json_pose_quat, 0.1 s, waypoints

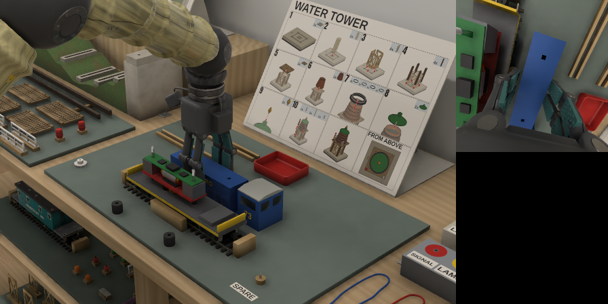R 760 162 59, 0 0 -100, 93 37 0, 56. Camera 393 -1005 734, 29 84 -46, 94 -33 -1
{"arm": {"position": [0.760, 0.162, 0.059], "rotation": [0.000, -0.560, -0.828, 0.000], "gripper": 0.056}}

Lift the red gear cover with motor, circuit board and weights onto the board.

{"arm": {"position": [0.757, 0.161, 0.100], "rotation": [-0.001, -0.554, -0.832, -0.002]}}
